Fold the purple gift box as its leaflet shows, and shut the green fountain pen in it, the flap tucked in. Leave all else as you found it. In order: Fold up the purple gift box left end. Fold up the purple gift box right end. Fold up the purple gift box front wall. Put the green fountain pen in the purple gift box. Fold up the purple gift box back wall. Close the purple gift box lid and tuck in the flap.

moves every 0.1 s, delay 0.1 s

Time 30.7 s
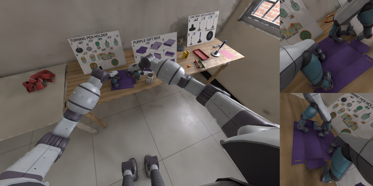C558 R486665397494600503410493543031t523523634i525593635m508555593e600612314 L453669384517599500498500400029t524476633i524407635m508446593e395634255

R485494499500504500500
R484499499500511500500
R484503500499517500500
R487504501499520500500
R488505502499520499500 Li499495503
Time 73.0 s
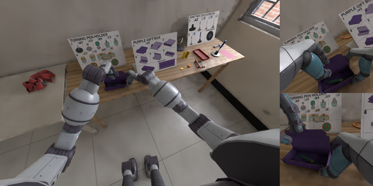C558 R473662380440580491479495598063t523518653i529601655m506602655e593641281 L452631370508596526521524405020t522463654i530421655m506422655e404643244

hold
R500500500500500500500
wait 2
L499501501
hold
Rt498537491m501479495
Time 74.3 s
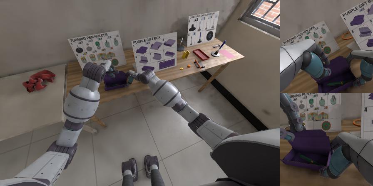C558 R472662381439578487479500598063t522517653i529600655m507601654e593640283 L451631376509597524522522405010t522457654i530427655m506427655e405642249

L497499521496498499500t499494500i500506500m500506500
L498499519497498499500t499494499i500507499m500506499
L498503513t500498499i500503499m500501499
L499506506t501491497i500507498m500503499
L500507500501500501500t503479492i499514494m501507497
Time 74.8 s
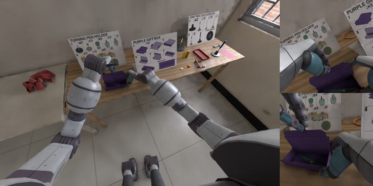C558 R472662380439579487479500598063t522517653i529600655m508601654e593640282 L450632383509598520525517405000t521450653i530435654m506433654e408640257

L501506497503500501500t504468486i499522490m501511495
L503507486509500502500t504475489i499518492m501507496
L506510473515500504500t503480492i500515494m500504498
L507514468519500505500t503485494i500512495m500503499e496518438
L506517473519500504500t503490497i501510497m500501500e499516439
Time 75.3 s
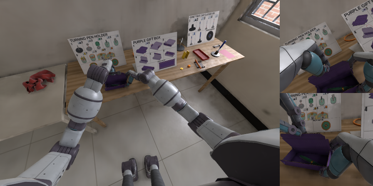C558 R472662381439579487479500598063t522517653i529600655m508601654e592640283 L452634375504592538523536410000t521446652i530435655m506437653e407645240

L504519483517500504500t502495498i500507497m500500501e504513447
L502521491514500503500t501498500i500504499m500499501e508510456
L500521499509500502500e507506473
Rt500537491i501481497m499482496 L497522505e504503488
L496520511498499500500t501497499e501500503
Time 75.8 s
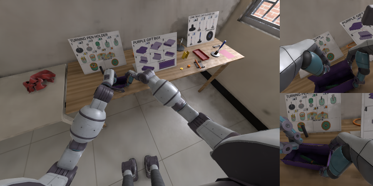C558 R472662381440579487479500598063t522518653i528601655m508601654e592640283 L454639371500583556521555419000t521449653i530435655m506434654e409649224

Rt500537492m499480496 L496515512493499498500i500504498e498497513
L497502508488500497500t501494498i500505498m500500501e493494525
L498494504483500496500t502493498i500505498e491491535
L499485505481500495500t502492498i499506498
L499480506481500495500m500501500
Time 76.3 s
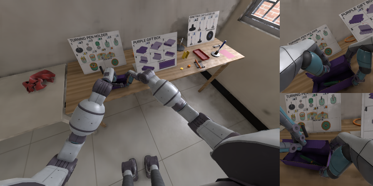C558 R473662381440579487479500598063t522517653i529600654m508601654e593640282 L453640373505592538524536410000t521448653i530435655m506437653e407646235

L499486504487501497500t502491497i499507497
L500493502t502490496i500508497m500502499
L500500500498500500500t501496499i500504499m499500500
Lt501499499i500502499m500499500
Rt501538491
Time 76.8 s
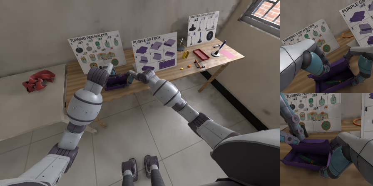C558 R473662381440579487479500598063t522517653i529600654m508601654e593640282 L453636373507596527524524406000t520449653i530435655m506436654e406644244

Li500502499
hold
Lt501498500
L500500502499500499500
L501499510493500498500t501502500i500498500m500497501
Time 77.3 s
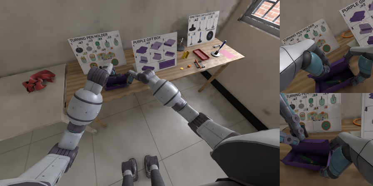C558 R472662380440579487479500598063t522517653i529600654m508601654e593640282 L453636373507596527524524406000t520449652i530435655m506436654e406644244

L503497520487499497500t501508500i500492500m500491501
Rt502538492m498481496 L505496525483499496500t501512500i500486501m500488500
L505498524482499496500t500511500i500489500m500490500
L503503516482500495500t500508500
L501509506484500496500t501503501i500499500
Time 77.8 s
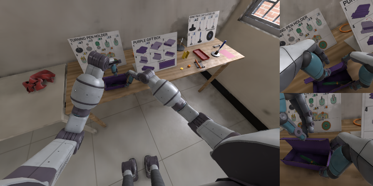C558 R472662380440579487479500598063t522517653i529600654m507601654e592640282 L455636382514599503527499404018t521462653i530422655m506423654e411639262

L502515493489500497500
L505517484494500499500i500501500
L505515481t501498500
L504509484500500500500
R501504500498500500500 L503506487504500501500
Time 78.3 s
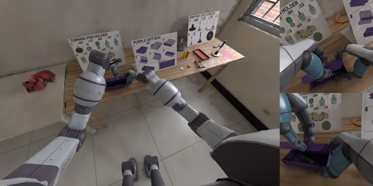C558 R472662381439579487479499598063t522517653i529600654m507601654e593640283 L457642376517598489526484405019t522462653i530422655m506422654e414639265

L504505488508500502500
L503505488510500503500
L502505491512500503500t499500500m499502500e491508472
L501507493514500503500m499504499e491508469
L501509495516500504500e493510465
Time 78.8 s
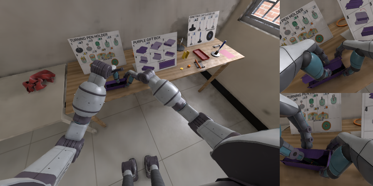C558 R472662381439578487478500598063t521516653i529599654m507601654e593640283 L458644371512599507526504404020t521462653i530422655m505421655e411644250

L501510496517499504500e495510463
Rt503539491 L501511497518499504500
L500511499517500504500t500499500m501502500
L499511501515500504500m501501500
L499509504512500503500t500498499
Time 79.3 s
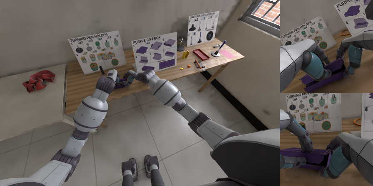C558 R472662381439578487478500598063t522517653i529600654m507601654e593640283 L458648371505594535525533409020t521463654i530422655m506424654e410648234

L500508505509500502500t500497499
L499508505506500502500
L499509504504500501500
L500510503501500500500m500499500
L500509503497500499500
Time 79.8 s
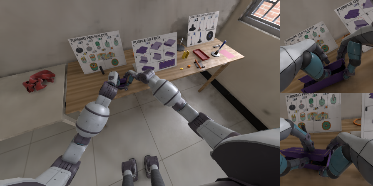C558 R472662381439578487479500598063t523517653i529600654m507601654e593640283 L458651373503590543524541412019t521463653i530422655m506423654e411649229

L499508504491500498500t501497500
L499508505487500496500
L499508505484500495500m499501501
L499509504483500496500t501495499e497493528
L499508503488500497500t501493499m499503501
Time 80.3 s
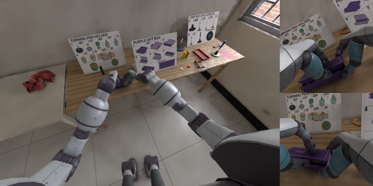C558 R472662381439578487479499598063t523517653i528600654m507601654e593640283 L458653373507596527526524406025t521467654i530422655m506420654e410648236

Lt502489498m500503501
R501504499 Lt502487497m500503501
Lt502485497
Rt501529495i501486499m499486498 L500506501t502484497m500504501
Rt500510499i500495500m500495499 L502507497496499500500t502484496
Rt500499500i500500499m500500501 L504507493493499501500t502483496m500505500
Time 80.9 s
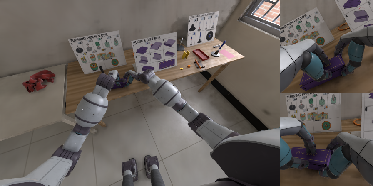C558 R472662381439578487479500598063t523517653i529600655m507601654e593640283 L458653373508597521526518405026t521467654i530422655m505420655e410646241

Ri500501500m500501500 L504507492493499500500t502485496
Rt501500500 L503508492495500499500m501507498
Ri500502500m499501500 L502508494497500499500t500499500m501507498
Rt501500500i500503500m499504501 L501507496t498508502m500504498
Rt501495500i500506500m498508501 L501508498t498510503
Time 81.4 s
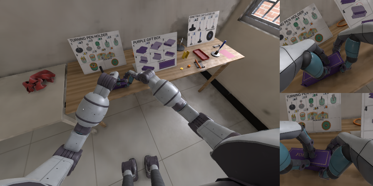C558 R473663380439578487479500598069t522513653i528602654m508602654e593640283 L459654369507599514526512404008t523452651i530422655m506424655e411646241

Rt500491500i501509501m497514501 L501508499t499508502
Rt500491499i501507500m497516500 L500507500m500501501
Rt499496500i501503500m497515501 Lt500502500m500500501
Rt499500500i501500499m497511500
Ri500499500m497508501 Lm500499502
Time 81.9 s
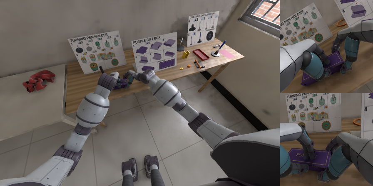C558 R472662380439578487479500598089t522504653i530611655m506615654e593640283 L459655369507599514526512404017t522461653i530422655m506425653e411647241

R500503501t500498500i500503500m497510500 L500505499t500502500i500498500m500497502
R502497502499499501500t500494500i500507500m497513500 L501493495503500500500t500505500i500495500m500492502
R504489503498498502500t500494500i500507500m497514499 L500481491508500501500t500508500i500492500m500487502
R505482503498498503500 L495473488514500502500t500510500i500490500m500486501
R505478502499498504500m502495500 L490474486518501502500t500511500i500489500m500489500
